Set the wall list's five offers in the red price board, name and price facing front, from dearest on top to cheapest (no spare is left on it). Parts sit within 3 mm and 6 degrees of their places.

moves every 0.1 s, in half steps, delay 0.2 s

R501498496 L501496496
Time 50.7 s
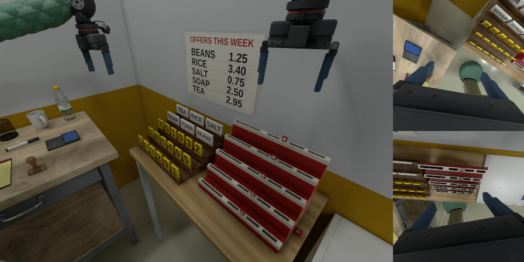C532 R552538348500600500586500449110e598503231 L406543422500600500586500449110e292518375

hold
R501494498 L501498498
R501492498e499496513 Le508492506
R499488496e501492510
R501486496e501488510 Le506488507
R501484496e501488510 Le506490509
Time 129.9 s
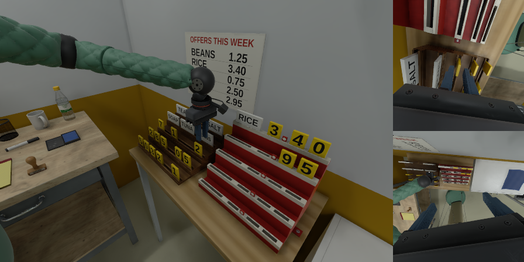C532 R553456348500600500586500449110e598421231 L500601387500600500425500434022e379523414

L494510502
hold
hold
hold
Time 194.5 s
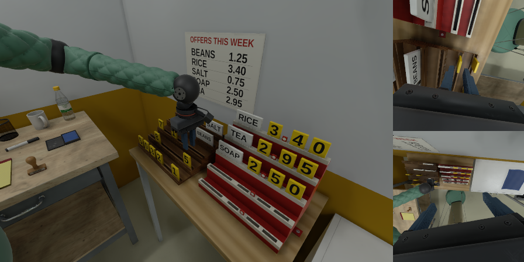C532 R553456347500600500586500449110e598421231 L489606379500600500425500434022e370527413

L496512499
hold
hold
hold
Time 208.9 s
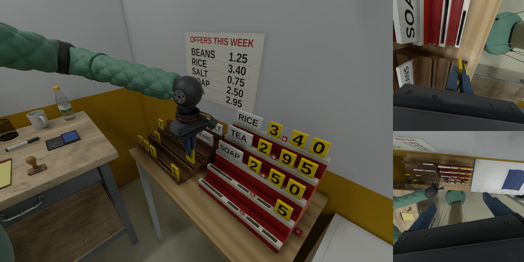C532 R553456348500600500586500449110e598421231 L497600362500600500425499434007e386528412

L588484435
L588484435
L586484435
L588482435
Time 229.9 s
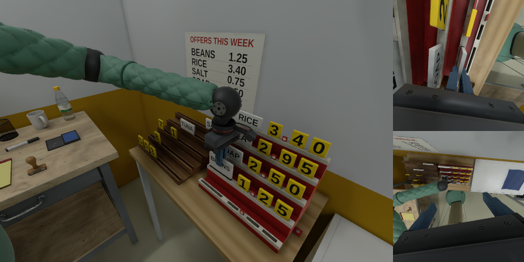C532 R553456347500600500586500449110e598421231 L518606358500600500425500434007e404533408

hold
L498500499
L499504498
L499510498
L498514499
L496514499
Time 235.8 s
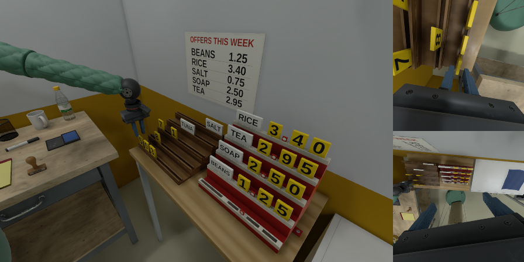C532 R552456348500600500586500449110e598421231 L430615421500600500425500434022e313516399

L501520498
L501530496
L499534498
L499528498e521514507
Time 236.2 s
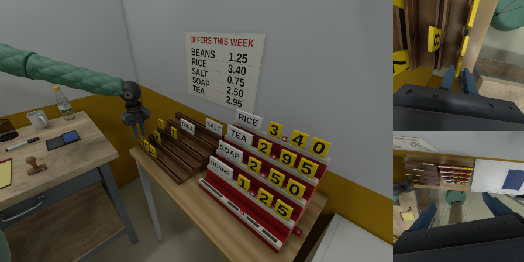C532 R552456348500600500586500449110e598421231 L430620421500600500425500434022e314518399

L499518498e519508507
L499508498
hold
L501498496
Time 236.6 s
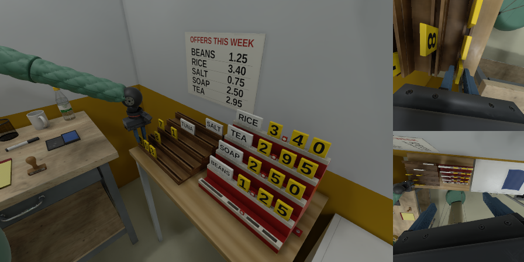C532 R552456348500600500586500449110e598421231 L430625421500600500425500434022e316519400

L501498496500500500478
hold
L499496498
hold
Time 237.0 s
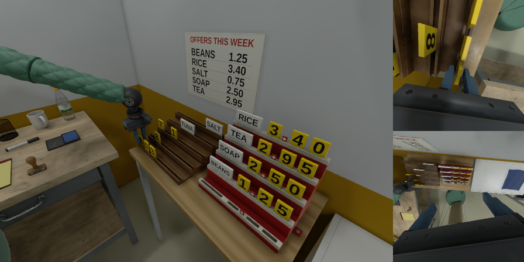C532 R552456348500600500586500449110e598421231 L430625421500600500425500434007e316519400

hold
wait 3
L501482498
L501464498
L499438498
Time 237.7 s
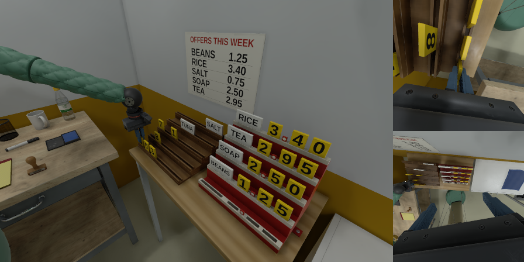C532 R552456348500600500586500449110e598421231 L430625421500600500425500434007e315519400

L499420496
L508418490
L521426478e514478513
L541442460
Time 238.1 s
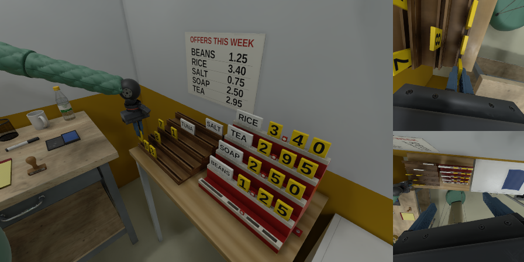C532 R552456348500600500586500449110e598421231 L430611421500600500425500433007e312514399

L561460442
L574480430
L580492422
L580500420e585524531
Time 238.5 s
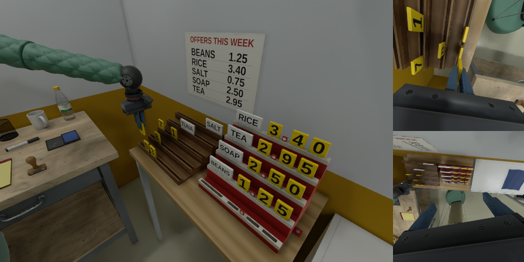C532 R552456348500600500586500449110e598421231 L440601412500600500425500434007e320513403

L580502420e589524530
L580502420e594528526
L576506421e591534521
L578504423e598532519
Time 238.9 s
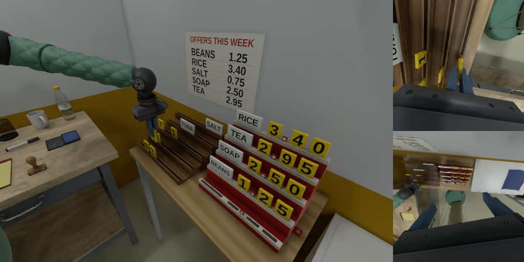C532 R553456348500600500586500449110e598421231 L457601395500600500425500433007e337518409

L577504425e599532514
L578504423e605532511
L578504423e605532506
L576504423e604534501
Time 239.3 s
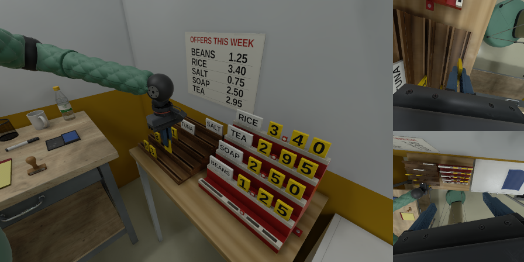C532 R553456348500600500586500449110e598421231 L474603379500600500425500434007e357525412

L576504423e607532496
L576504423e606530492
L576504423e606530488
L575504424e605532482
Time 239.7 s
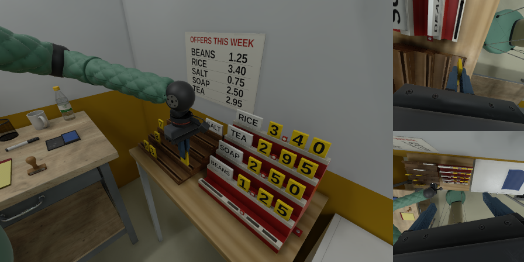C532 R553456348500600500586500449110e598421231 L491605363500600500425500434007e380531411

L576506423e608530477
L575506426e603526474
L576508423e605526467
L575508426e600526464
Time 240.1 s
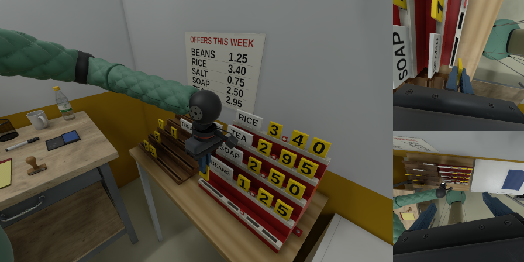C532 R553456347500600500586500449110e598421231 L508606346499600500425499434007e402537407

L576508423e601526458
L575510424e598524455
L573512424
L571514427
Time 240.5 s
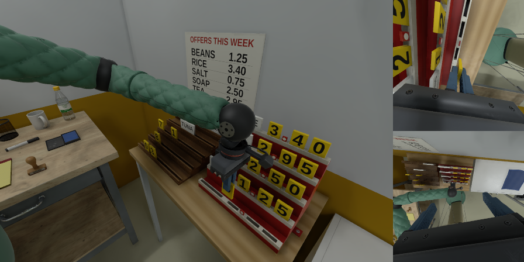C532 R553456348500600500586500449110e598421231 L525609330499600500425499434007e424542398

L568516432
L558520441
L545522452
L526520472
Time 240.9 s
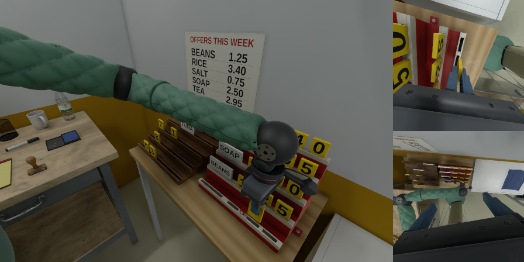C532 R553456347500600500586500449110e598421232 L541613315499600500425499434007e441547387

L511516487
L501508496
hold
hold
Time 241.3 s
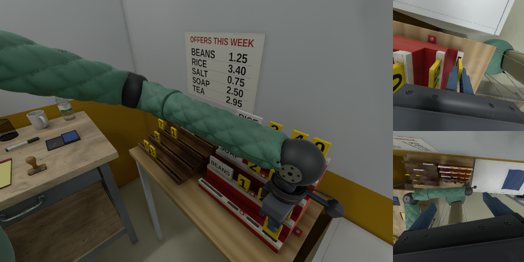C532 R553456348500600500586500449110e598421232 L546617309500600500425500434007e445549383

hold
hold
hold
hold
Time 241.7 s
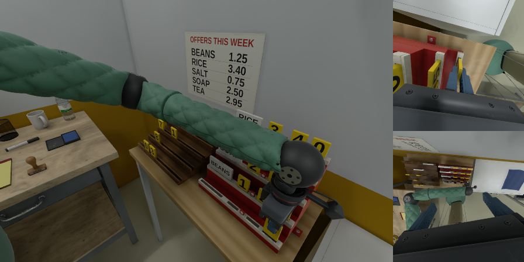C532 R553456348500600500586500449110e598421232 L546617309500600500425500434007e445549383

L494496502
hold
hold
L498498499
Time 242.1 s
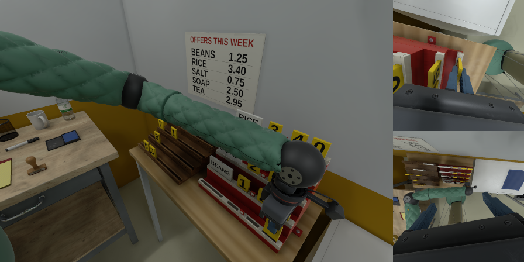C532 R553456347500600500586500449110e598421232 L546617309500600500425500434007e444549383

hold
L498500499
L498502499
L498506499
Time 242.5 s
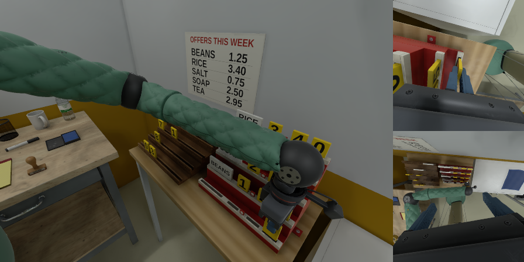C532 R553456348500600500586500449110e598421232 L546618309500600500425500434007e444549383

L498510501
L498514501
L498516499
L497512497
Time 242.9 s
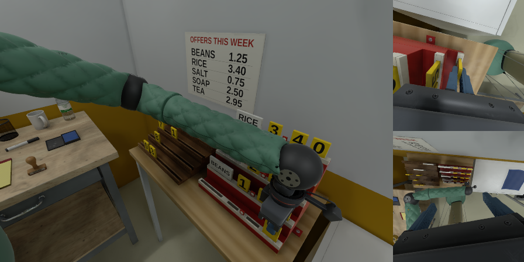C532 R553456348500600500586500449110e598421232 L546620310500600500425500434007e444550382

L498506499
hold
hold
L496500499502500499510
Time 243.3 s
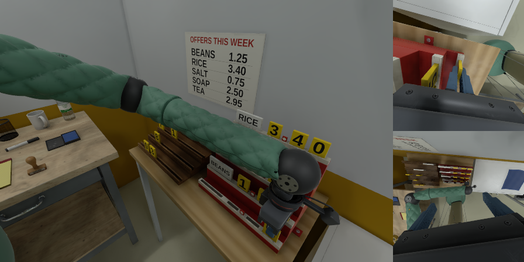C532 R553456347500600500586500449110e598421232 L546622309500600500425500434007e444552382

L496500499502500499506
hold
L498496501
hold
hold
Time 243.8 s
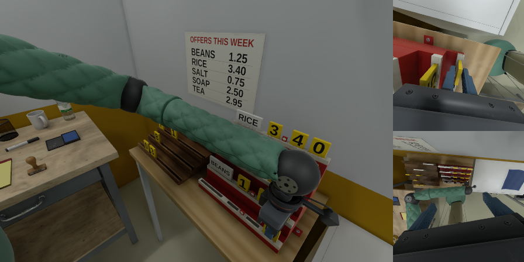C532 R553456348500600500586500449110e598421232 L546623309500600500425500434013e444552382

hold
hold
L498482499500500500509e507490502
L498462499e508480506
L496434501e508472512
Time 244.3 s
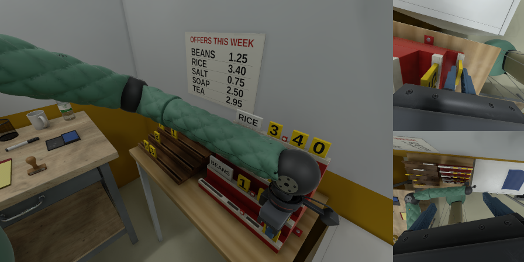C532 R553456348500600500586500449110e598421232 L546622310500600500425500434013e444551382

L491414506e503464520
L478410525e488460530
L463414545e466458542
L449436566e445464548
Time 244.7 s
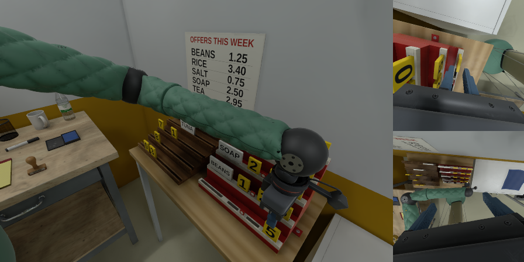C532 R553456347500600500586500449110e598421232 L544606312500600501425501434022e443543388

L441454578e431470550
L435466588
L431478589
L433486589
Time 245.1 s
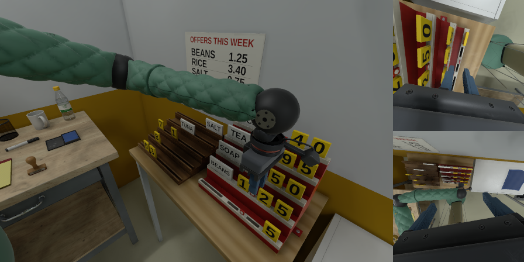C532 R553456348500600500586500449110e598421232 L533595328500600500425500434022e428536399

L434492591
L432498591
L431502589e408482529
L431502589
